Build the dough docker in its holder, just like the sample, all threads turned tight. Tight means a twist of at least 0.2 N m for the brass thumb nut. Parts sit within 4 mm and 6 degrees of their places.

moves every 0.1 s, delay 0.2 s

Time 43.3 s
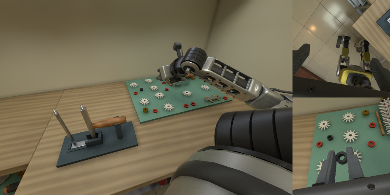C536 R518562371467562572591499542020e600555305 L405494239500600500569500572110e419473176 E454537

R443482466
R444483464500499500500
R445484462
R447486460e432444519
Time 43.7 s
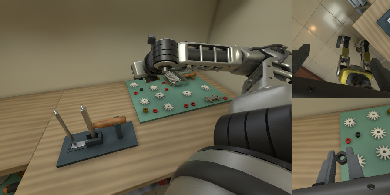C536 R493554357466562571590500543020e586529324 L405494239500600500569500572110e419473176 E454537

R448488457499499500500e429449509
R450489454e427456500
R453491451500499500500e426466493
R455493449e429468484
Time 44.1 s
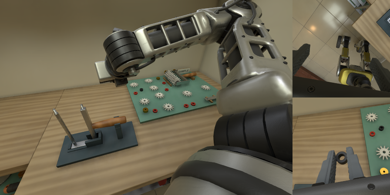C536 R471548340466562570590500544020e558505333 L405494239500600500569500572110e419473176 E454537

R458496446e431472476
R462498444500499500500e435479471
R469501447e444488471
R476503454e454494473
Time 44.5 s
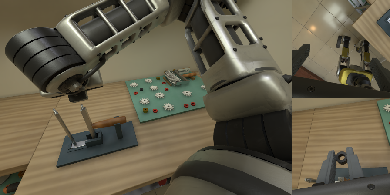C536 R453546317466562571590500544020e527491326 L405494239500600500569500572110e419473176 E454537

R484503466e468497479
R490502478500499500500e481498486
R495501489
hold
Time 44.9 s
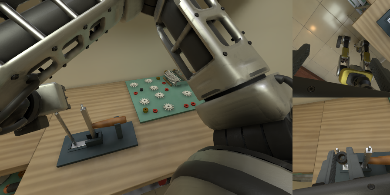C536 R444547300465562570589499545020e507488315 L405494239500600500569500572110e419473176 E454537

hold
hold
R497501507
R493501513500500501500
R491503517
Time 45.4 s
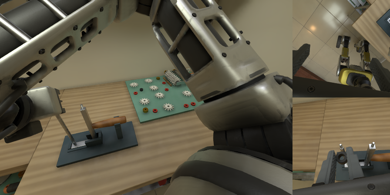C536 R443547298465562570589500545020e504487313 L405494239500600500569500572110e419473176 E454537

R491505518
R493506514
R496506508
R498507503
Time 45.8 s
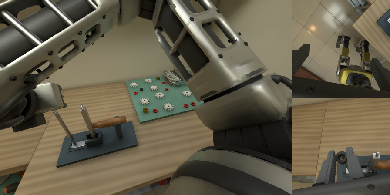C536 R440548305464562570589500545020e506490316 L405494239500600500569500572110e419473176 E454537

R499511501
R500514500
R500515500
R500519499
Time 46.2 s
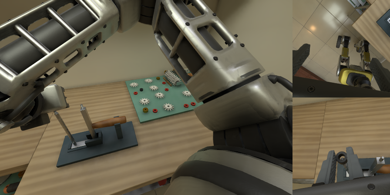C536 R438552307464562570589500545020e505492317 L405494239500600500569500572110e419473176 E454537

R500525499
R500534501e487514500
R499537501e485516499
R500539499
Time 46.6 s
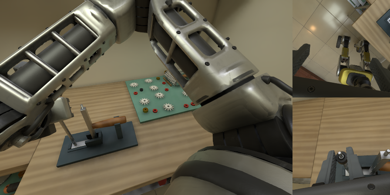C536 R438560307464562570589500545020e501496317 L405494239500600500569500572110e419473176 E454537

R500540499
R500540500
R500539500
R500535500
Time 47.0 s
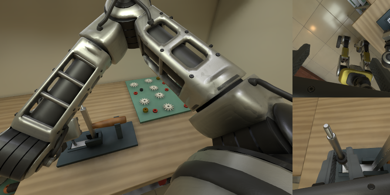C536 R438576307464562570589500545020e495504317 L405494239500600500569500572110e419473176 E454537

R500530500e490517497
R500520500
R500512499
hold
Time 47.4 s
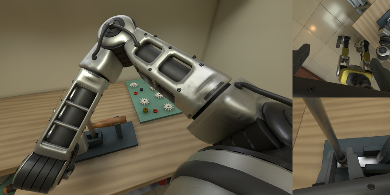C536 R438591307464562570589500545020e489514316 L405494239500600500569500572110e419473176 E454537

hold
hold
R500500501500500500510
R500500501500500500509
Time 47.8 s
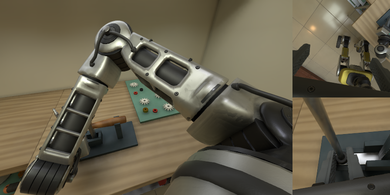C536 R438594306464562570589500545020e488516316 L405494239500600500569500572110e419473176 E454537

R500500500
hold
R500496499
R500490499
R502478496
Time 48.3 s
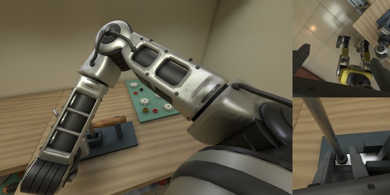C536 R438594307464562570589500545029e488516316 L405494239500600500569500572110e419473176 E454537

R505464490
R507451486e512468497
R508442485e515463495
R501441494500500500525e521465499
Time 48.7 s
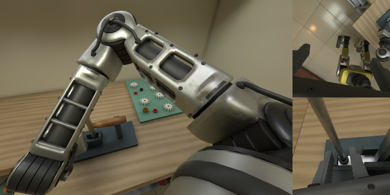C536 R439585304464562570589501545029e490510316 L405494239500600500569500572110e419473176 E454537

R490446512e525473504
R485455532e530482511
R487463547e534490517
R496474556500499500500e539497521
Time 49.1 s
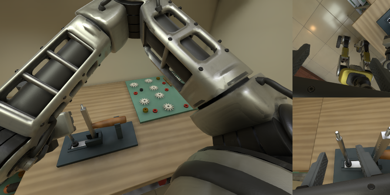C536 R439562303464562570589501546054e499496316 L405494239500600500569500572110e419473177 E454537

R509485561e544503524
R521495561e549508525
R530504558e552512523
R536510555e554516520
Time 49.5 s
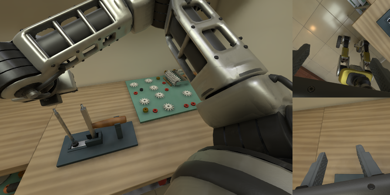C536 R437550325464562569589500546054e515494325 L405494239500600500569500572110e419473176 E454537

R539513552500499500500e556520516
R541516549e557522511
R542519547500499500500
R543520545501499500500e556536504
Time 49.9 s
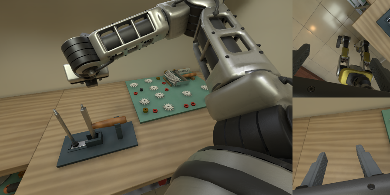C536 R451553349463562569588500547054e538501333 L405494239500600500569500572110e419473176 E454537

R544522544501499500500
R546523543500499500500e551538493
R546523542
R547524541
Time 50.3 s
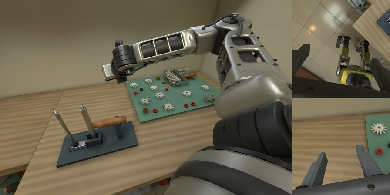C536 R470561369462562569587500549054e562515335 L405494239500600500569500572110e419473176 E454537

R547525540500499500500
R547525539
R547525538
R542523534
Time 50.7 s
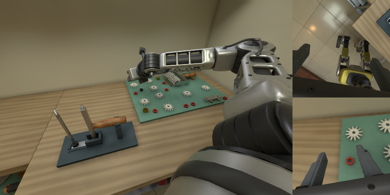C536 R489572387461562568587500550054e579527329 L405494239500600500569500572110e419473176 E454537

R535519528
R528516522500499500500
R523513518
R516508512
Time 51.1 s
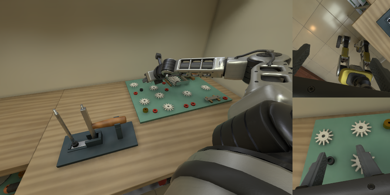C536 R507582401461562568587500550054e587533324 L405494239500600500569500572110e419473176 E454537

R508504505
R502501501
hold
hold
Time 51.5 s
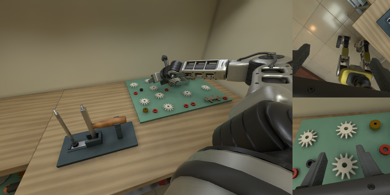C536 R514586406460562567586500551054e588534323 L405494239500600500569500572110e419473176 E454537

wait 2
R499500500
hold
R499500500
hold
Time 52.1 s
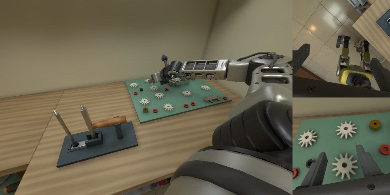C536 R514586406460562567586500551054e588533323 L405494239500600500569500572110e419473176 E454537

hold
R501505498500502500500
R501510497500504500500
R500516497500505500500
R500519498501505500500
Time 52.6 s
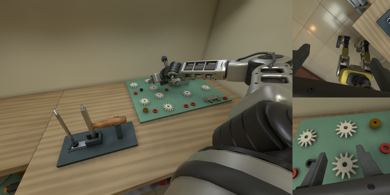C536 R514587406461562568587500549054e588533323 L405494239500600500569500572110e419473176 E454537

R500518499
R500513499500501500500
R501507500
R500503500
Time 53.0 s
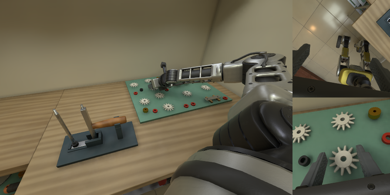C536 R514594405465561571590500545054e586533325 L405494239500600500569500572110e419473176 E454537

R500501500
hold
R500500500500500500472
hold
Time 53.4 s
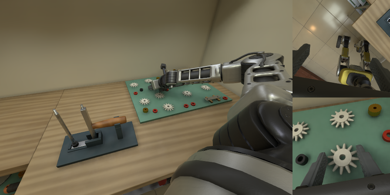C536 R514595405465562571590500544054e585533325 L405494239500600500569500572110e419473176 E454537

hold
hold
hold
R500500500500500500493
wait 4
R501500501
hold
hold
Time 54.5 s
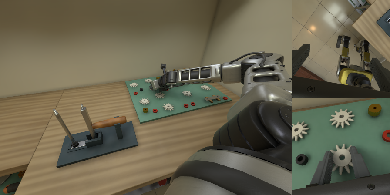C536 R514595405465562571590500544032e585533325 L405494239500600500569500572110e419473176 E454537

hold
R500493499
R498485497
R492474488
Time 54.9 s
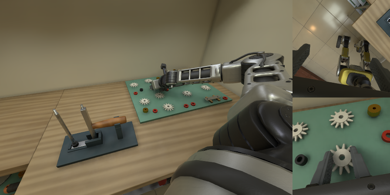C536 R514595405465562571590500544032e585533325 L405494239500600500569500572110e419473176 E454537

R485467478
R477465466500499500500
R471467457
R468469453500498500500
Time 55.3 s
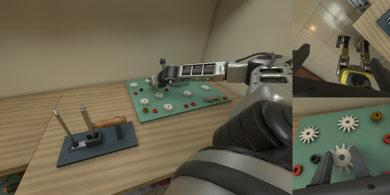C536 R511586400465562571590500544032e588534323 L405494239500600500569500572110e419473176 E454537

R466469451
R466470450499498500500
R465471449
R465473449500498500500
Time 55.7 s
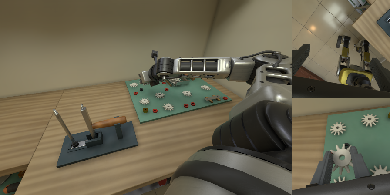C536 R498572381464562570589500546032e588532323 L405494239500600500569500572110e419473176 E454537

R464474448500498500500
R464475448500498500500
R464477447500498500500
R464480447e441469515
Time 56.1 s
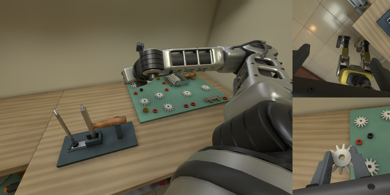C536 R484560359462562569587500549032e577527331 L405494239500600500569500572110e419473176 E454537

R463482446500499500500e435466510
R463484446500499500500e430468502
R463488445499498500500e428472494
R463491445e427475486
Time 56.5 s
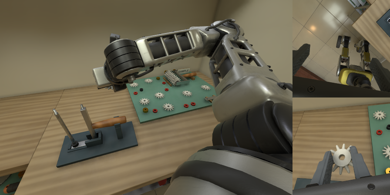C536 R469551336460561568586500550032e552514337 L405494239500600500569500572110e419473176 E454537

R463494445500498500500e431471475
R466499449e441468467
R471502457e453473466
R479503469e467486476
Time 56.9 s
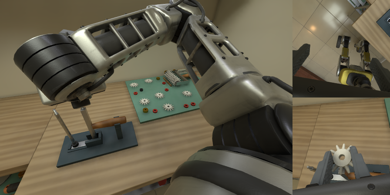C536 R453547313459562567585500552032e522502331 L405494239500600500569500572110e419473176 E454537

R487504481e479496486
R494502491
R498501498500499500500
R500500500
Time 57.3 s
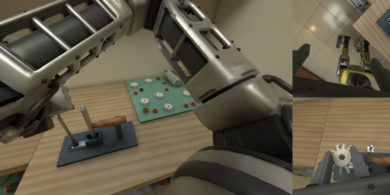C536 R444548299459562567585500552032e506495320 L405494239500600500569500572110e419473177 E454537

hold
R499500501
R496500507
R492500513
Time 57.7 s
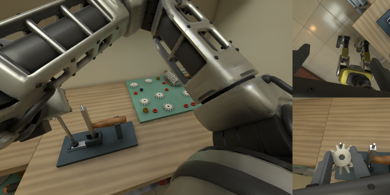C536 R444548298458562567585500553032e505495319 L405494239500600500569500572110e419473176 E454537

R490501516
R490502516
R492503512
R495503508
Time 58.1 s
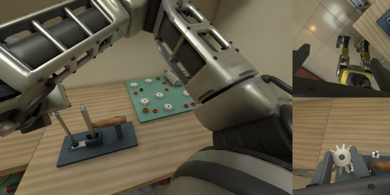C536 R441548303458562567585500553032e507496321 L405494239500600500569500572110e419473176 E454537

R498506503
R499510500
R500513499
R500516500
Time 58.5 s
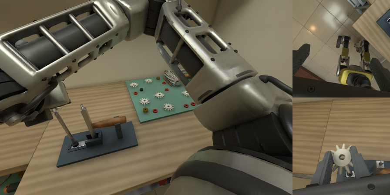C536 R438550307458562567585500553032e507498323 L405494239500600500569500572110e419473176 E454537

R500519500
R500523500
R500529500e491512501
R499534500e489514500
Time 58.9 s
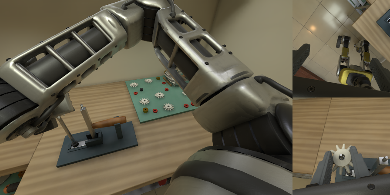C536 R438556306458562567585500553032e505501323 L405494239500600500569500572110e419473176 E454537

R499536499
R500537499
R500536500
R500536500
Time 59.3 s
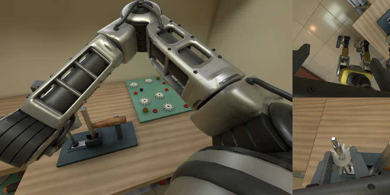C536 R438570306458562567585500553032e500508323 L405494239500600500569500572110e419473176 E454537

R500533500
R500528500e492515498
R500519500
R500511499
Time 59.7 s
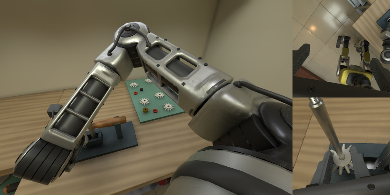C536 R438585306458562567585500553032e496517323 L405494239500600500569500572110e419473176 E454537

R500505500
hold
hold
hold
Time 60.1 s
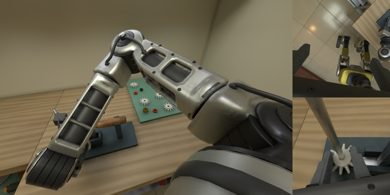C536 R438591306458562567585500553032e494520322 L405494239500600500569500572110e419473176 E454537

hold
R500499500500500500510
hold
R500500500
hold
R500497500
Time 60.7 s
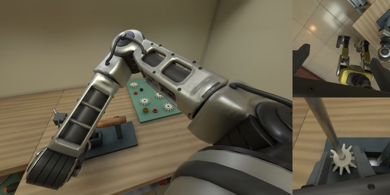C536 R438591306458562567585500553042e494520323 L405494239500600500569500572110e419473176 E454537

R500490500
R500478500
R500465500
R500453500e514469501
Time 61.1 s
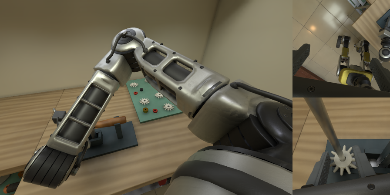C536 R438588306458562567585500553042e494519323 L405494239500600500569500572110e419473176 E454537

R500443500e518464500
R500437500e521465499
R500436502e523468499
R502441510500500500495e527473501
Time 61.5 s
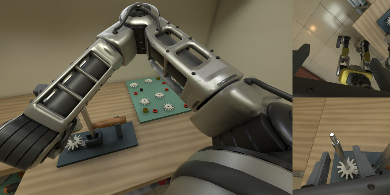C536 R438567306458562566585500553042e500508323 L405494239500600500569500572110e419473176 E454537

R507451524e536481508
R516468538
R528486547
R538501548
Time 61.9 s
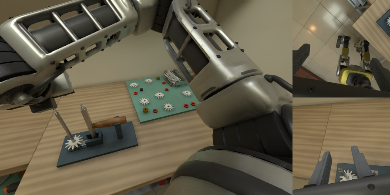C536 R440544313458562566584500554037e512496325 L405494239500600500569500572110e419473176 E454537

R542510547e563520518
R544516544e565524513
R544518543e564528507
R545520542500501500500e564533501
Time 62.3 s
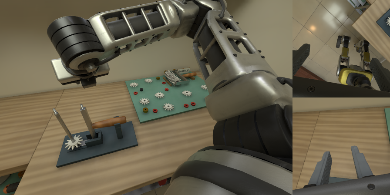C536 R456544333458562566584500554037e537501333 L405494239500600500569500572110e419473176 E454537

R545521541e562535494
R545522540
R545523539
R546524539
